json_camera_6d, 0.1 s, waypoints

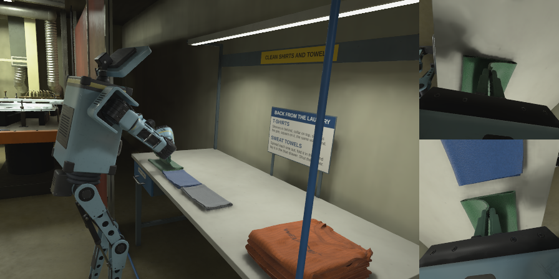R -272 138 1914, 14 92 37, -86 30 -42, 5. L -397 89 2119, 17 93 32, 85 -30 43, 6. Base. Camera 1404, 6 -98 -20
{"right": {"position": [-0.272, 0.138, 1.914], "rotation": [0.500, 0.255, -0.828, -0.855, 0.297, -0.425], "gripper": 0.005}, "left": {"position": [-0.397, 0.089, 2.119], "rotation": [-0.496, -0.196, 0.846, 0.851, -0.302, 0.429], "gripper": 0.006}, "base": [0.000, 0.000, 0.000]}

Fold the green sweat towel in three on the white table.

{"right": {"position": [-0.282, 0.148, 1.911], "rotation": [0.498, 0.255, -0.829, -0.857, 0.292, -0.425], "gripper": 0.007}, "left": {"position": [-0.405, 0.098, 2.115], "rotation": [-0.496, -0.195, 0.846, 0.852, -0.297, 0.432], "gripper": 0.007}, "base": [0.000, 0.000, 0.000]}
